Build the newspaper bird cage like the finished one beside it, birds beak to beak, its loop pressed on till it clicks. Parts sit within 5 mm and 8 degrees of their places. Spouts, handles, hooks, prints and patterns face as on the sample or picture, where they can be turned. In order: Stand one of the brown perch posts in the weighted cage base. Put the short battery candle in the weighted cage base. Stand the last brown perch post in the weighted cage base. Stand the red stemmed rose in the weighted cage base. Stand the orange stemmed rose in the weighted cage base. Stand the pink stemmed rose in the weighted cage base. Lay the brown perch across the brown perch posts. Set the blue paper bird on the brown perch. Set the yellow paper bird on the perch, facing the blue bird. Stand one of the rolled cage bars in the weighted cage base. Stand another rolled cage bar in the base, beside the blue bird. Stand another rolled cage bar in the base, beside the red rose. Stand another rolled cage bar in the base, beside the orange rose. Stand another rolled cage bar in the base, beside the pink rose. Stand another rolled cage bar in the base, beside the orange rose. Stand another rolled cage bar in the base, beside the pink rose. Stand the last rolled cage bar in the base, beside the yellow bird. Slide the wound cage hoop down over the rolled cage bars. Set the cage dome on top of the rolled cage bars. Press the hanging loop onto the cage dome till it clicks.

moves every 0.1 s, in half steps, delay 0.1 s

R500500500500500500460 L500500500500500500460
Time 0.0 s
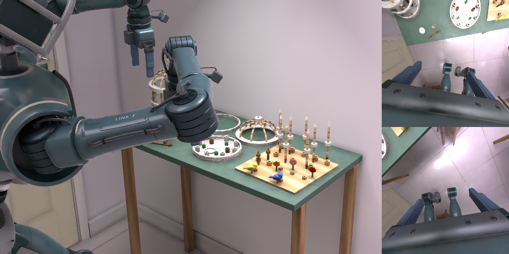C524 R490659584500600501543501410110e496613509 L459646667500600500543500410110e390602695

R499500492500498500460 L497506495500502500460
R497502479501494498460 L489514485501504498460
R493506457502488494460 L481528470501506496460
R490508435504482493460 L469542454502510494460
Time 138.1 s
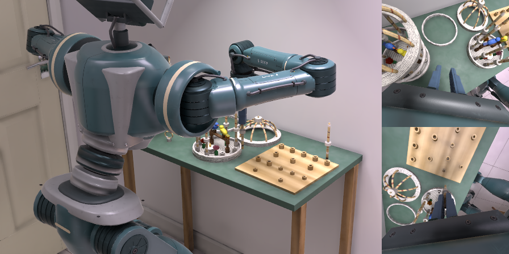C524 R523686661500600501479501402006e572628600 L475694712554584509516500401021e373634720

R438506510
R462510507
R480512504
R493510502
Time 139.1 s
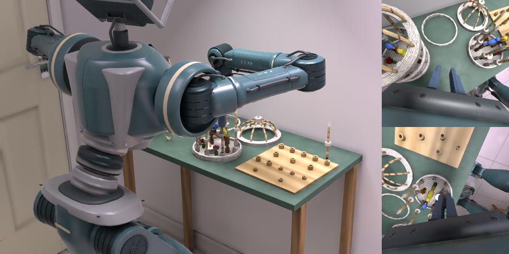C524 R516688662500600501479501402006e569629608 L475694712554584509516500401021e373634719

R500508500
R500512500
R500516500
R500520500
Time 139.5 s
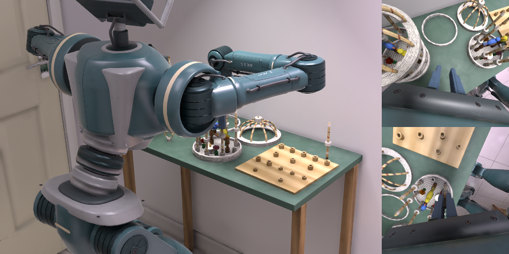C524 R516691662500600501479501402006e569631608 L475694712554584509516500401021e373634719

R500524500
R501522498
R501516498
hold
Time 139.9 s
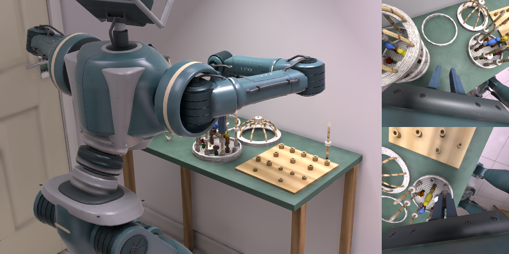C524 R516694662500600501479501402006e569632608 L475694712554584509516500401021e373634719

hold
R500508500
R501502498499500502511
R501500498
hold
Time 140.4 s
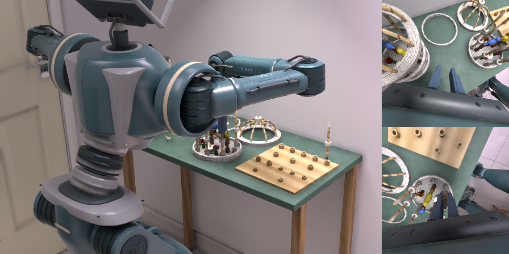C524 R516694662499600500479500402017e569633608 L475694712554584508516500401021e373634720

hold
hold
hold
R500482500
R500464500
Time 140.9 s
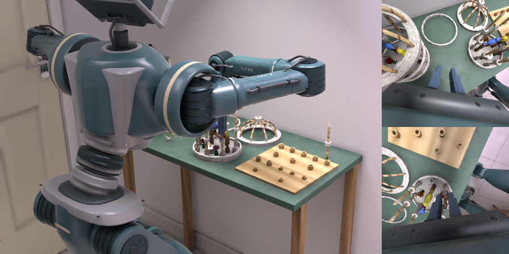C524 R516692662499600500479500402017e569632608 L475694712554584509516500401021e373634719

R500454500
R504452498
R515460498
R531474495
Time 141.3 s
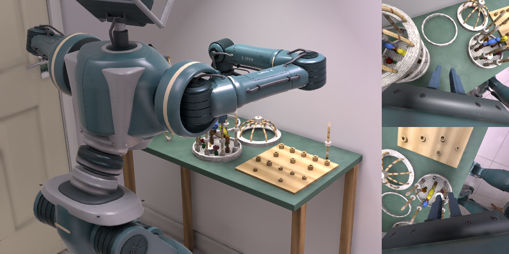C524 R517683662499600500479500402017e570627606 L475694712554584509516500401021e373634719

R556484493
R580490490
R596494488
R600498486e516498437
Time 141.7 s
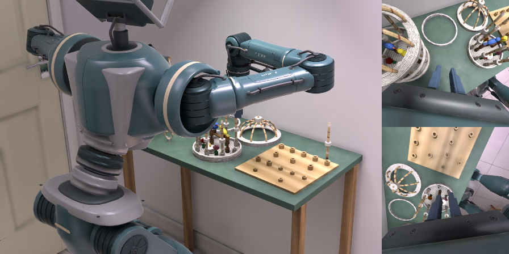C524 R534680660499600501479500402017e573627595 L475694712554584508516500401021e373634719

R601500487
R601500487
R600500486
R600500486
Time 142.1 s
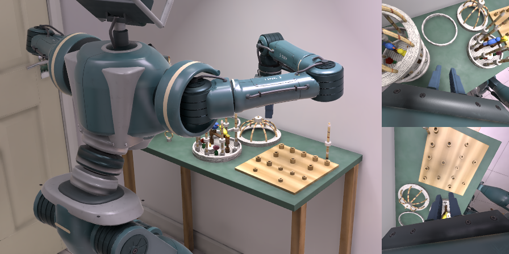C524 R556680657499600501479500402017e575627583 L475694712554584508516500401021e373634719

R598500488
R600502489
R598502488
R594502487
